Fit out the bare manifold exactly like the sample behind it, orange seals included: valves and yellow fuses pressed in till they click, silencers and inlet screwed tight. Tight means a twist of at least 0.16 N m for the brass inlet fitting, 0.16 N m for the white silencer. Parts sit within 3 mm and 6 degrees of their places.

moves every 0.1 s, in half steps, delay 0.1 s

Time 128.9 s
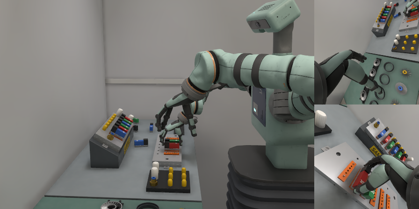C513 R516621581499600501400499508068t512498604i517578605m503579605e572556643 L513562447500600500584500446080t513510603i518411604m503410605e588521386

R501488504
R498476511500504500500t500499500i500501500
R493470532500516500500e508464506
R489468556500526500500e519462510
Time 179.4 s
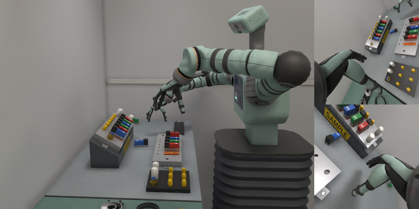C513 R497614657500600499400500503080t512493604i517586605m503586605e578565705 L510562506500600500584500446080t513510603i518411604m503410605e585521445

R451508588502532501500
R449508588500532502500
R449508588500530502500
R449508586502530500500
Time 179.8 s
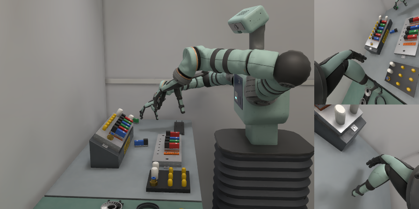C513 R486617677500600499404501527080t512493604i517586605m503586605e575566703 L511562506500600500584500446080t513510603i518411604m503410605e585521445

R449508586502530500500
R451508586502532501500
R451508586502530501500
R453506579502528501500
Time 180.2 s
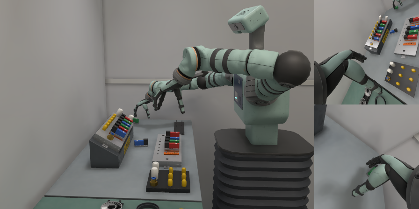C513 R473620698501600499414501551080t512493604i517586605m503586605e565569698 L510562506500600500584500446080t513510603i518411604m503410605e586521445

R459504569502526501500
R468504555502520501500
R475502543502514501500
R482500529502510501500
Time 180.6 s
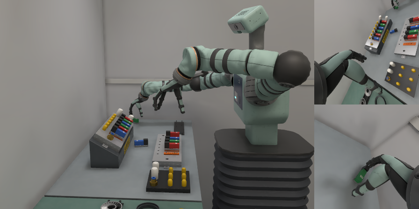C513 R465621712501600499423502564080t512493604i517586605m503586605e557570692 L510562506500600500584500446080t513510603i518411604m503410605e586521445

R490500519502508501500
R496498507
hold
hold
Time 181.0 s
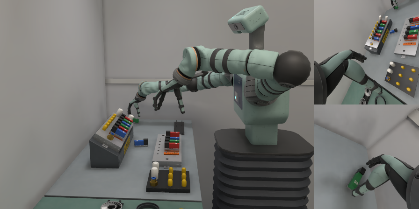C513 R462622717500600499427501568080t512493604i517586605m503586605e552570689 L510562506500600500584500446080t513510603i518411604m503410605e586521445

hold
hold
hold
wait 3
R502506500502498501500
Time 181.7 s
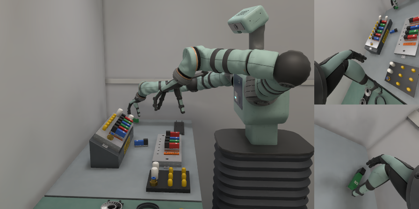C513 R462622716500600500427500568080t512493604i517586605m503586605e552570689 L511562506500600500584500446080t513510603i518411604m503410605e586521445

R502516500
R501524498500498500500
R502528500t500505501i500496501m500498500
R502524501t500507501i500494501m500496500
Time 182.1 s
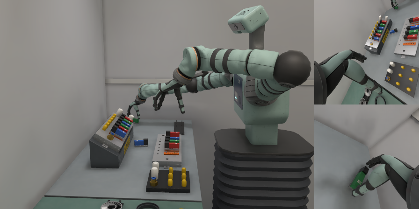C513 R462627717500600500426500567079t512494604i517585605m503585605e552572687 L511562506500600500584500446080t513510603i518411604m503410605e586521445

R504516499i500494500m500496500
R504506499t500504500m500495500
Rt500503500i501502500m500495500
Rt500503500m500495500
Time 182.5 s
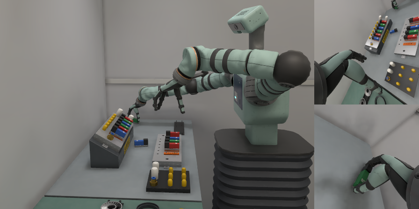C513 R462630717500600500426500567067t512500605i517580605m503580605e551573686 L511562506500600500584500446080t513510603i518411604m503410605e586521445

Rt500498500m500495500
Rt501514501i500489501
Rt502532497i499477500m500490499
Rt503546490i499470497m500486498
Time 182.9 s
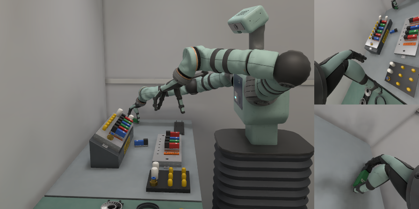C513 R462630717500600500426500567064t513501605i518578606m503578605e551573686 L510562506500600500584500446080t513510603i518411604m503410605e586521445

hold
Rm500485498
Ri499472497
R502494500
R502484500
R503472495
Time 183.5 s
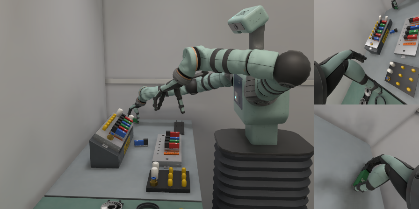C513 R462630717500600500426500567062t513503605i518577606m503578605e551573686 L510562506500600500584500446080t513510603i518411604m503410605e586521445

R512464481500496500500
R522456462500492500500
R532442445500490500500
R540434433500488500500
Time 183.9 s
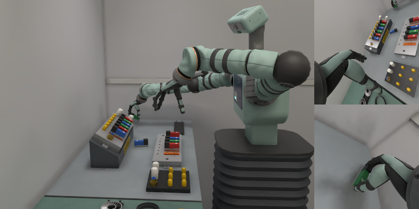C513 R465622711500600501423499564062t513503605i517577606m503578605e559570693 L510562506500600500584500446080t513510603i518411604m503410605e586521445

R544434424500486500500e539470534
R544440418498484499500e534468529
R547450413498484499500
R549460410498484499500
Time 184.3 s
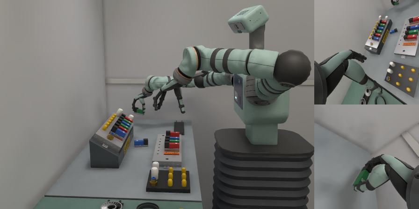C513 R474608694499600501417498556062t513503605i517577606m503578605e567564700 L511562506500600500584500446080t513510603i518411604m503410605e585521445

R550470408498484499500t501543490
R552482406499484496500
R553492403499482496500
R553496403498482499500
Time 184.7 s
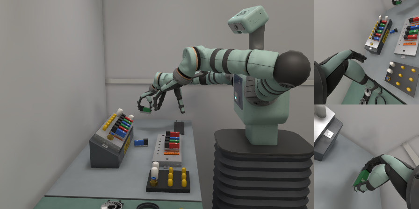C513 R485604674499600501411499545062t511503605i517577606m503578605e570562702 L511562506500600500584500446080t513510603i518411604m503410605e585521445

R553496403498484499500
R553496403498482499500
R553498403500482498500
R553498403500484498500
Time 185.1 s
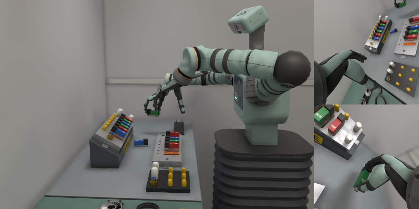C513 R494603656499600501406499535062t511504605i518577606m503578605e569563701 L511562506500600500584500446080t513510603i518411604m503410605e585521445

R553498403498484499500
R553498401498482499500
R551504404500482498500
R550514406500482500500t505543490m501484498
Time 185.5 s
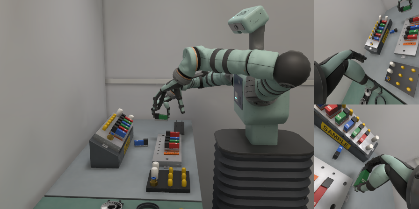C513 R506604634499600500403499523062t511504605i518577606m503578605e562567696 L511562506500600500584500446080t513510603i518411604m503410605e585521445

R546528415498484500500
R539540431498486499500
R531544449500490498500
R521542468500494500500
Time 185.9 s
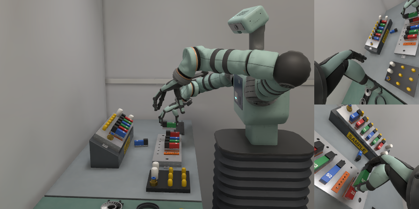C513 R516611615500600500400500510062t512503605i518577606m504578605e553578685 L510562506500600500584500446080t513510603i518411604m503410605e585521445

R512532483498496500500
R508520492
R505508497500498500500
R502500500
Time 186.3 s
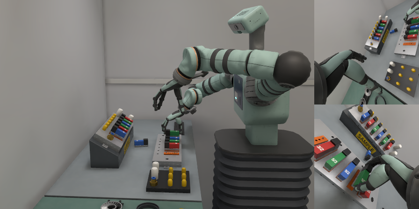C513 R518618611500600500400500508062t512503605i518577606m504578605e554582683 L511562506500600500584500446080t513510603i518411604m503410605e585521445

hold
hold
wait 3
R502504501502502500500
R502510500503502497500
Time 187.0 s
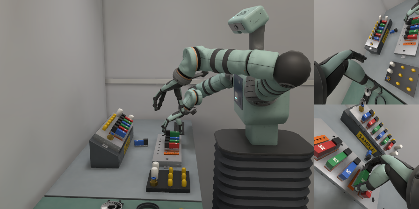C513 R518618611500600500400500507062t512503605i518577606m504578605e554583683 L511562506500600500584500446080t513510603i518411604m503410605e585521445

R502510500503502497500
R502506500
hold
hold
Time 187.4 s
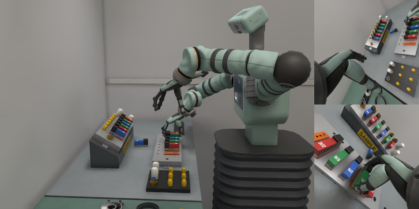C513 R518621610501600502400501508062t512503605i518577606m504578605e553584681 L510562506500600500584500446080t513510603i518411604m503410605e585521445

R502498501
hold
R502498501
R502502501
R502508501
R502510501
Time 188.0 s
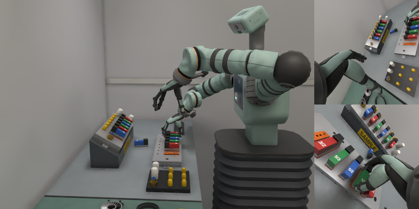C513 R518622611501600502400501508062t512504605i518577606m504578605e553584681 L510562506500600500584500446080t513510603i518411604m503410605e585521445

R502512501
R502516501500500500500
R503520503
hold
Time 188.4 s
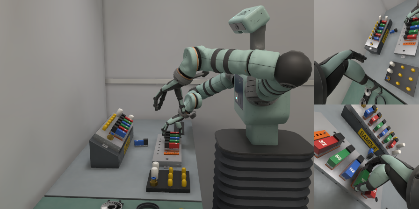C513 R518622610500600502400500508062t512503605i518577606m504578605e554585681 L511562506500600500584500446080t513510603i518411604m503410605e585521445

R503516503
R503508503
R503500503
R502494501
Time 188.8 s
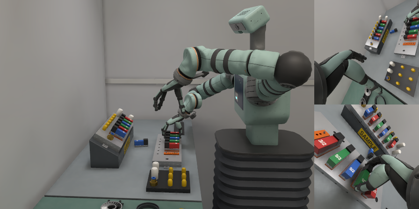C513 R518622611501600502400500508062t512503605i518577606m504578605e554585682 L511562506500600500584500446080t513510603i518411604m503410605e585521445

R504490501
R504488501
hold
hold
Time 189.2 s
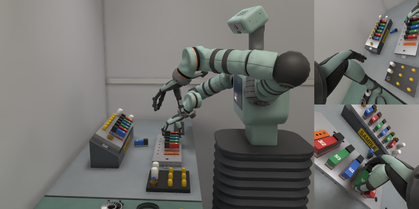C513 R518622611501600502400501508062t512503605i518577606m504578605e554585681 L510562506500600500584500446080t513510603i518411604m503410605e585521445

Rt502534495i499479499m500489499
Rt500511500i500493500m500496500
Rt500499500i500501500m500501500
Rt500498500i500501500m500501500
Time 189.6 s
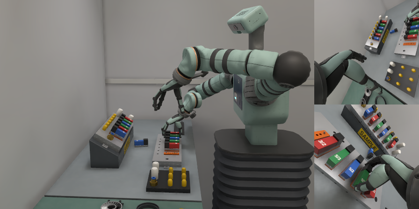C513 R518622611501600502400501508064t512502605i518579605m504579605e554585681 L510562506500600500584500446080t513510603i518411604m503410605e586521445

R502492501t500498500i500501500m500501500
Rt500498500i500501500m500502500
R502498501500498500500t500494500i500505500m500505500
R502496501t500493500m500506500
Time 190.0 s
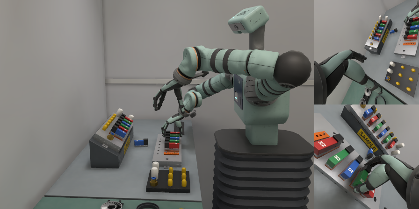C513 R518621611501600502400501508071t512498605i518582605m504582605e554584682 L511562506500600500584500446080t513510603i518411604m503410605e586521445

R500488502i500505500m500504500
R494480501502500500500i500501500
R477472499508496500500t501499500
R457466500516492500500
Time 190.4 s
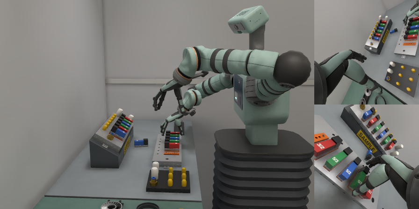C513 R516618611501600505400501506080t512493604i518586605m504586605e551582681 L511562506500600500584500446080t513510603i518411604m503410605e585521445

R438468500524490498500
R424474500529486499500
R418490501529486501500
R420508501530486503500
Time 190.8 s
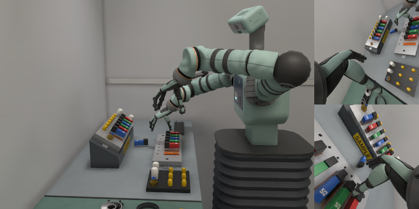C513 R500613611500597525400501497080t513493604i518586605m504586605e542576673 L510562506500600500584500446080t513510603i518411604m503410605e585521445

R428522501528486504500
R439530502524488505500
R453530501517490504500
R466526502514492505500
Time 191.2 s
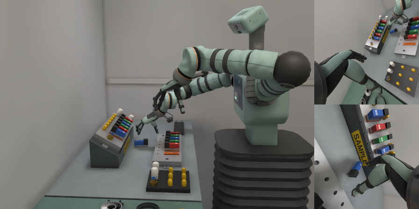C513 R485619611496590542401501489080t513493604i518585605m504586605e537576666 L510562506500600500584500446080t513510603i518411604m503410605e586521445

R478518501509494504500
R488512501
R496504501
R500500502500500502500
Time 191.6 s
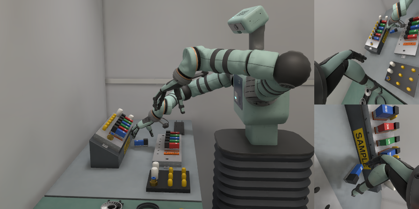C513 R481622612494588546401500486080t513493604i518585605m504586605e537577663 L510562506500600500584500446080t513510603i518411604m503410605e586521445

hold
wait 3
R503498503
hold
R503496503
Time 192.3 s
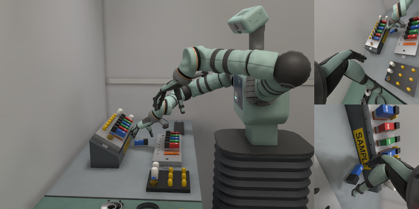C513 R481622612493588547401500486080t513493604i518585605m504586605e537577663 L510562506500600500584500446080t513510603i518411604m503410605e586521445

hold
hold
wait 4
R496506501500498500500
R492516500500496500500
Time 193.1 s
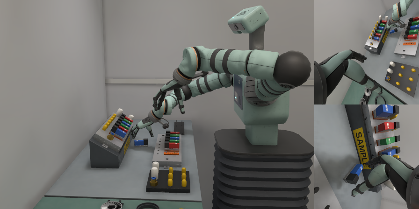C513 R481622612493588547401500486080t513493604i518585605m504586605e537577663 L510562506500600500584500446080t513510603i518411604m503410605e586521445

R492524500
R496528501500498500500t500503500i500497500m500498500
R500524502t500505500i500495500m500495500
R502518501
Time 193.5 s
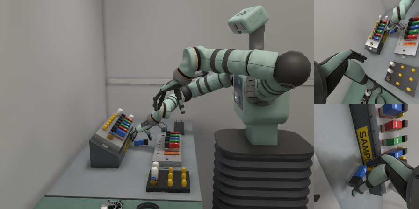C513 R479628612493588547401500484077t513495605i518583606m504585605e537579662 L510562506500600500584500446080t513510603i518411604m503410605e586521445

R502510501t500504500i500496500m500495500
Rt500504500i500496500m500495500
Rt500505500i500495500m500495500
Ri500499500m500495500
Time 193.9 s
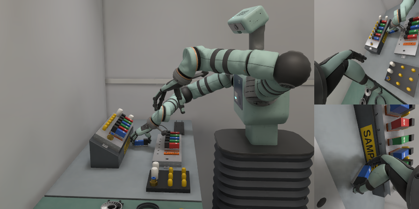C513 R479631612493588547401500484067t513499605i518579605m504579605e537580662 L511562506500600500584500446080t513510603i518411604m503410605e586521445

Rt500507501i499496501m500498500
Rt501525499i499485500m500493499
Rt502541494i499474498m500487499
Rt503545490i499470496m500484498
Rm500484498
Ri500470496
R502494501
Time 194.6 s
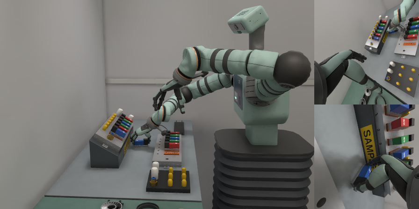C513 R479631612493588547401500484062t513503605i517577606m503577605e537580662 L510562506500600500584500446080t513510603i518411604m503410605e586521445

R502484501
R504472501
R516462488494494499500
R529452475485488497500e500478516
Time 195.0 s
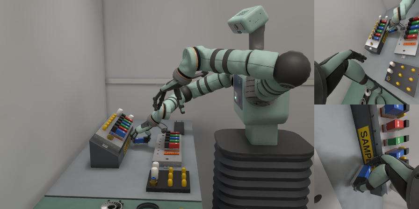C513 R480627611492588546401500483062t513503605i518577606m504577605e537579663 L510562506500600500584500446080t513510603i518411604m503410605e586521445

R542444461478482495500
R552440451474478494500
R555446446473478490500
R556454443472476488500
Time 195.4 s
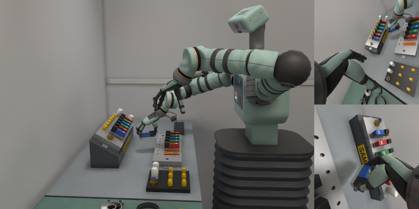C513 R491614599491596526405500468062t513503605i519577606m503577605e538575667 L511562506500600500584500446080t513510603i518411604m503410605e586521445

R556464443472476488500
R554474444472478488500
R548480452477480489500
R540486462481482490500
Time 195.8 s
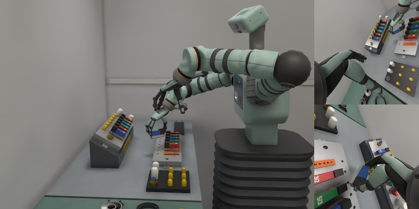C513 R501609588495600509411500454062t513503605i519577606m503577605e538575668 L510562506500600500584500446080t513510603i518411604m503410605e586521445

R528490473488488493500
R519492483493486496500
R511496493497450497500
R504498501500412498500
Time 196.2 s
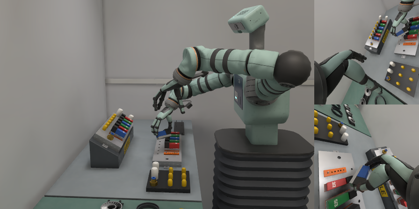C513 R506608582500600501424501434062t513503605i519577606m503577605e539576669 L510562506500600500584500446080t513510603i518411604m503410605e586521445

R501496504498394499500
R499496502498390499500e495494497
R498494500498392500500
R500496500498392500500
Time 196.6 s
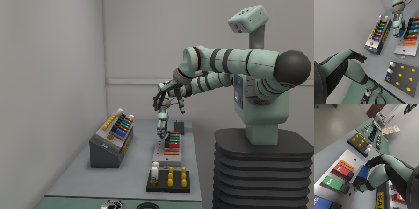C513 R506608582500600501495501400062t513503605i519577606m503577605e538574669 L510562506500600500584500446080t513510603i518411604m503410605e586521445

R502496500500390500500
R502496500500390500500
R502496501500390498500
R502496501500390498500
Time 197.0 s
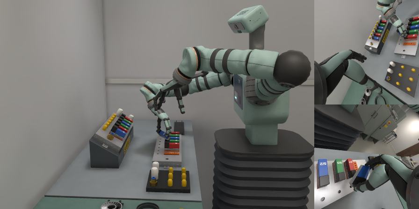C513 R506608582500600500563500422062t513503605i519577606m503577605e533571659 L510562506500600500584500446080t513510603i518411604m503410605e586521445

R502496501500390500500
R504496501500398502500
R507496496495436503500
R514498490484476504500
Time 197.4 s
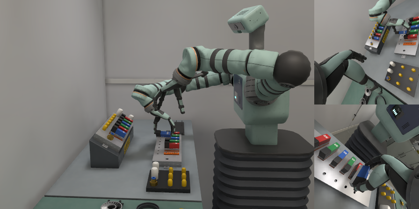C513 R506608582500600498599499487062t513503605i519577606m503577605e526564641 L510562506500600500584500446080t513510603i518411604m503410605e586521445

R521506487474494504500
R525512484468500504500e522562522
R526520481466500502500
R524526482466498502500
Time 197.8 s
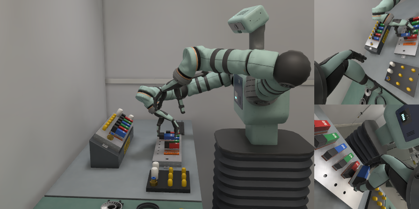C513 R511611577498597474600500492062t513503605i519577606m503577605e530575644 L511562506500600500584500446080t513510603i518411604m503410605e586521445

R521532485468500504500
R518534488472500503500
R515526492480500503500
R509516496488500501500
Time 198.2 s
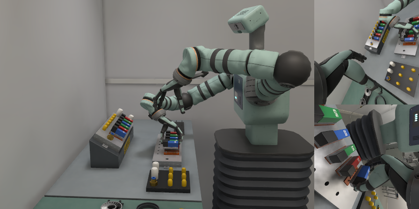C513 R515618573496589455600500493062t513503605i519577606m503577605e537588647 L511562506500600500584500446080t513510603i518411604m503410605e586521445

R506508499
hold
hold
hold
hold
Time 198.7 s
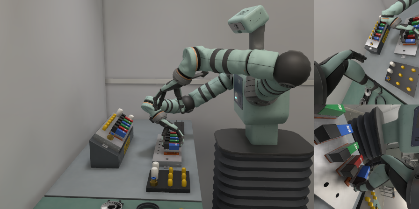C513 R515619572497588453600500493062t513503605i519577606m503577605e538590646 L510562506500600500584500446080t513510603i518411604m503410605e586521445

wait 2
R501500504487496499500
R501502506477494497500
R501504506475494498500
R501506504477494497500
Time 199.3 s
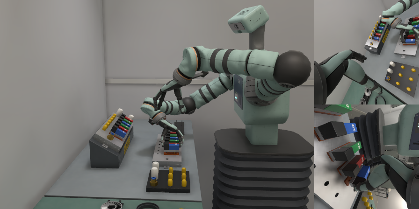C513 R515620572499583444600498496062t513503605i519577606m503577605e540592647 L510562506500600500584500446080t513510603i518411604m503410605e586521445

R502508501
R502506501496498499500
R502506501
R502504500500500500500
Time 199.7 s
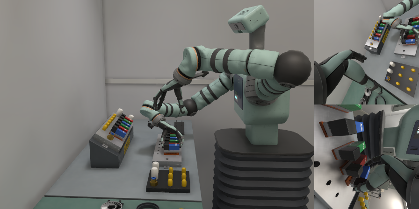C513 R515621573502577437600496499062t511503605i519576606m503577605e542595647 L511562506500600500584500446080t513510603i518411604m503410605e586521445

hold
hold
R502496500
R502492500t507544490i497470496m501483498
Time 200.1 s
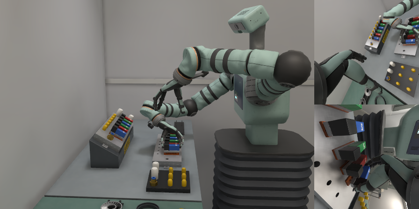C513 R515621573501577437600497498062t511503605i519576606m503578605e543595647 L511562506500600500584500446080t513510603i518411604m503410605e585521445

R502488500
R502486501
R503490503
hold
